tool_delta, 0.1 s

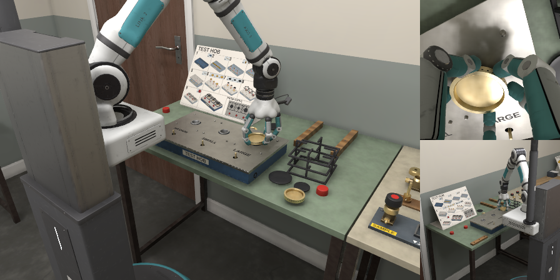R 169 551 1044, 0 100 0, -46 0 -89, 61, tips 0 -31 145, 20 -7 145, 17 23 145, -34 45 146, -55 -18 146. Base. Camera 632, -1 47 88, 100 3 0

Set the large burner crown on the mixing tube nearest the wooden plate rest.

R500500505500500500485t499512495i490502496m485492493r515477494l524511494 B500500500
